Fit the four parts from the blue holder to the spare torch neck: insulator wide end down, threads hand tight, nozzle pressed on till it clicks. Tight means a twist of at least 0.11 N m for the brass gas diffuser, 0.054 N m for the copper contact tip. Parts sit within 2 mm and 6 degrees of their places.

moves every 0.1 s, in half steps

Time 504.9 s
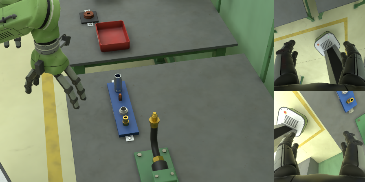C543 R448704465500600501591500459126t518426647i518574647m482574647r482426647e374662471 L410704539502600498491499400126t518574647i518426647m482426647r482574647e333658550

R498498501 L498498501
hold
hold
L496500501
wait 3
B498498502
B492490511
B484477523
B476465536
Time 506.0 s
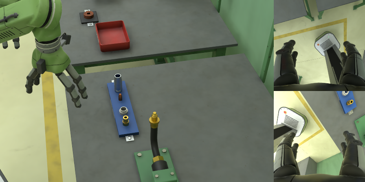C543 R449703466500600500593500463126t518426647i518574647m482574647r482426647e375662467 L407704538502600498495498400126t518574647i518426647m482426647r482574647e332658545

Re504520501 B470456544
Re508528500 B466451549
B466450549
B469454546
Re504518502 B474462539
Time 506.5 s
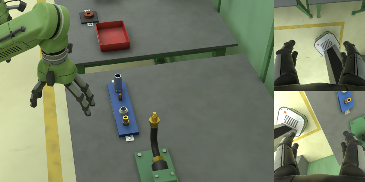C543 R455704455500600501598500480126t518426647i518574647m482574647r482426647e381663448 L402703519502600499512499401126t518574647i518426647m482426647r482574647e325658517

B481473529
B490486515
Re504518500
R496498508
hold
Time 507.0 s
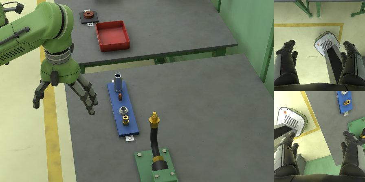C543 R456703456500600501599500483126t518426647i518574647m482574647r482426647e383663442 L400704518503600499516498401126t518574647i518426647m482426647r482574647e324658509

hold
hold
hold
hold
hold
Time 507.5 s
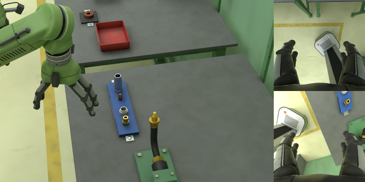C543 R457704455500600501599500483126t518426647i518574647m482574647r482426647e384663442 L401704517502600499516499401126t518574647i518426647m482426647r482574647e324658509

hold
R506500508500480496500t500503500i500497500m500497500r500503500
R520504512498456490500t500509500i500491500m500491500r500509500
R532508518498432486500t500512500i500488500m500488500r500512500
R540508524496416482500t500510500i500489500m500489500r500511500
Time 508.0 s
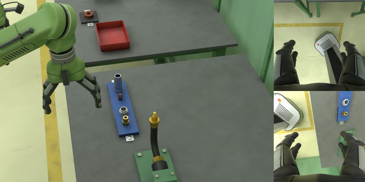C543 R462705458507600501598493519111t518436647i518563647m482563647r482437647e385664443 L401704517502600499516499401126t518574647i518426647m482426647r482574647e324658509

R548510530490402480500t500508500i500489500m500489500r500511500
R552512534486394478500t500506500i500489500m500489500r500511500e512506508
R554512536482390476500t500505500i500489500m500489500r500511500e510502508
R554512534478388474500t500506500i500489500m500489500r500511500e508504506
R552512532472390474500t500507500i500489500m500489500r500511500e506506508
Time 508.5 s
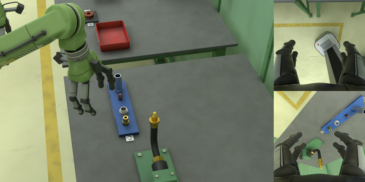C543 R476708466524597500546488588088t518445647i518549647m482549647r482451647e389666445 L401704517502600499516499401126t518574647i518426647m482426647r482574647e324658509

R548512532468392476500t500508500i500489500m500489500r500511500
R544512532464394476500t500508500i500489500m500489500r500511500
R540512532460394476500t500509500i500488500m500488500r500512500
R532514530454396474500t500509500i500488500m500488500r500512500
R524512528450398474500t500508500i500493500m500493500r500507500
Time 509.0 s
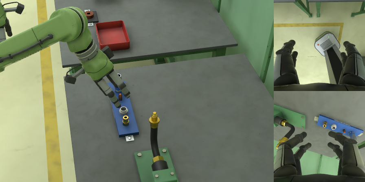C543 R489712475545589500448526581055t518459647i518531647m482531647r482469647e390668447 L401704517502600499516499401126t518574647i518426647m482426647r482574647e324658509

R516514526446400476500t500511500i500494500m500494500r500506500
R512512526442402476500t500512500i500496500m500496500r500504500e482504498
R506514524438406476500t500502499i500495499m500495499r500505499e478504496
R500514522434408476500t500510497i500483495m500483495r500517495e474502494 Le500500500
R494516522430410476500t500504500i500499500m500499500r500501500
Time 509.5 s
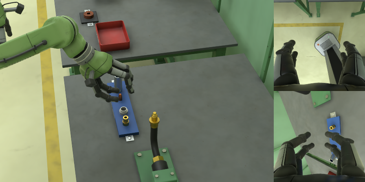C543 R492716482562578500422562492031t518472646i518519645m482519645r482481645e385669446 L401704517502600499516499401126t518574647i518426647m482426647r482574647e324658509

R490514522428414476500t500509499i500491498m500491498r500509498
R488514522424418476500t500500501i500508502m500508502r500492502
R490514522420420478500
R490514520420426478500
R490512518424434480500
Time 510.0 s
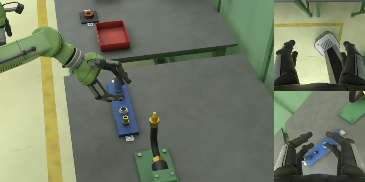C543 R490720487577564499470536412035t518474646i518525646m482525646r482475646e380670444 L401704517502600499516499401126t518574647i518426647m482426647r482574647e324658509

R490512516434446482500
R492508512446458486500
R494506508462472490500
R496500506476484494500
R498500504488492496500
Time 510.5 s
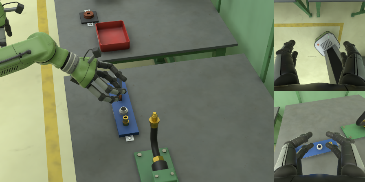C543 R489721490582557499499500400035t518474646i518526647m482526647r482474647e378671444 L401704517502600499516499401126t518574647i518426647m482426647r482574647e324658509

hold
hold
hold
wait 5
R496496498
hold
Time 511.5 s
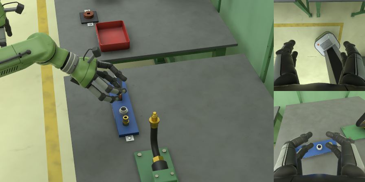C543 R489721490583556499500499400035t518474646i518526647m482526647r482474647e378671444 L401704517502600499516499401126t518574647i518426647m482426647r482574647e324658509

hold
hold
R502518500t500501500i500498500m500498500r500502500
R508540500t500505499i500492498m500492498r500508498
R514556500502502500500t500501500i500498500m500498500r500502500
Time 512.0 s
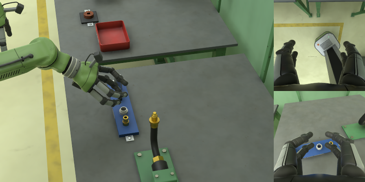C543 R491727490583556499499500400029t518477646i518522646m482522646r482478646e379672444 L401704517502600499516499401126t518574647i518426647m482426647r482574647e324658509

R516560502t500504499i500494498m500494498r500506498
R512556500t500498501i500503501m500503501r500497501
R506544500t500501501i500499501m500499501r500501501
R500532500t500503501i500498501m500498501r500502501
R498524498t500505500
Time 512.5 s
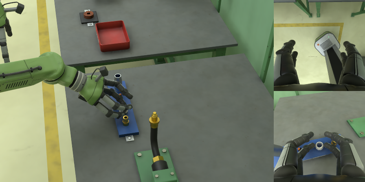C543 R494739490583556499499500400025t518479647i518520646m482520646r482480646e384676448 L401704517502600499516499401126t518574647i518426647m482426647r482574647e324658509

R496512498t500506500i500495500m500495500r500505500
Rt500505500i500495500m500495500r500501500
R496500500t500505500m500501500r500499500
R498500500t500505500i500495500m500501500r500500499
Rt500505500i500495500
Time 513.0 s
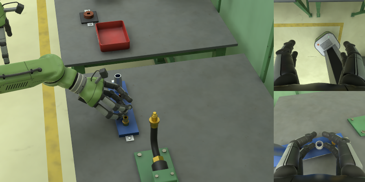C543 R494740490583556499499500400011t518487647i518514646m482520647r482480646e384677448 L401704517502600499516499401126t518574647i518426647m482426647r482574647e324658509

Rt500505500r500501500
Rt500505500i500495500r500499500
Rt500505500i500495500
Rt500505500i500495500
Rt500504500i500495500
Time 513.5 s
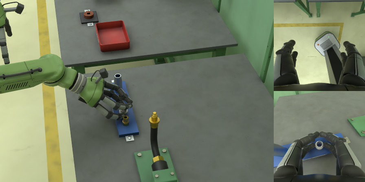C543 R494740490583556499499500400000t518494647i518508647m482520647r482479646e384677448 L401704517502600499516499401126t518574647i518426647m482426647r482574647e324658509

Rt500503498i500496498m500494498r500505499
Rt500506497i500490496m500489497r500511498
Rt500504498i500494497m500493498r500507499
Ri500495498
hold
hold
Rt500503498
Ri500496498
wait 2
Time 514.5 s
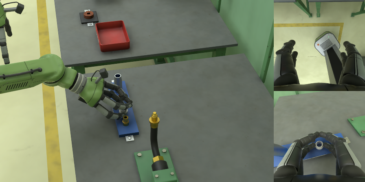C543 R494740490583556499499500400000t518494646i518507646m482518646r482481647e384677448 L401704517502600499516499401126t518574647i518426647m482426647r482574647e324658509

R498482500t500503499
R500466498
R504446490500502500500
R508432478500506500500
R516416464500510500500
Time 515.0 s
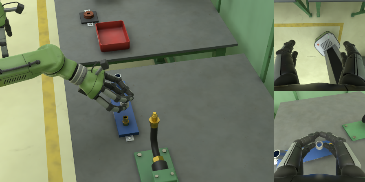C543 R495729487582557497496501400000t518494646i518507646m482518646r482480647e382674446 L401704517502600499516499401126t518574647i518426647m482426647r482574647e324658509

R522408454500512500500
R526404448500512500500
R526404446500514500500
R526404444498516500500
R528408440498516500500t500502498
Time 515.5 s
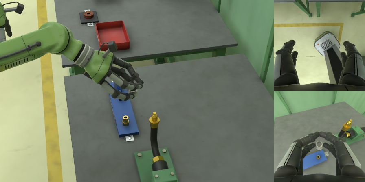C543 R502704473581557488485501401000t518494646i518507646m482518646r482480647e382667445 L401704517502600499516499401126t518574647i518426647m482426647r482574647e324658509

R532416432498516500500i500497498
R536424424500518498500
R538438422500518498500
R538450422500518500500
R532466430500516500500
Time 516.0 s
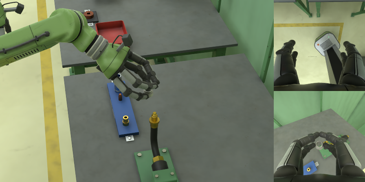C543 R512688453579557476470501405000t518494645i518507646m482518646r482480647e389662445 L401704517502600499516499401126t518574647i518426647m482426647r482574647e324658509

R526476444498512500500
R516486460498508500500
R508490474500506498500
R502494488
hold
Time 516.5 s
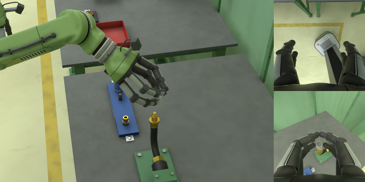C543 R516686445577556472465501406000t518494645i518507646m482518646r482480647e393660445 L401704517502600499516499401126t518574647i518426647m482426647r482574647e324658509

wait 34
Ri500496499
hold
hold
hold
hold
hold
R496516500
R494534500
R494544502
